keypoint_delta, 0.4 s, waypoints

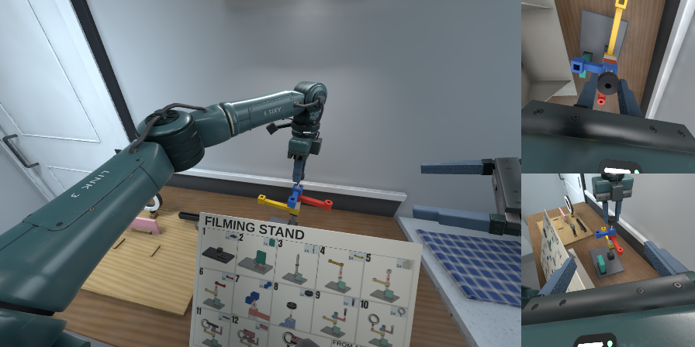R 287 181 242, -67 37 64, 61 -21 77, 110. L 111 269 428, 0 100 0, 43 0 90, 32. Base. Camera 531, 0 53 85, 100 0 0

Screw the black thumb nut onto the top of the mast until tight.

R499500500 L502511502487499471515499527 B500500500
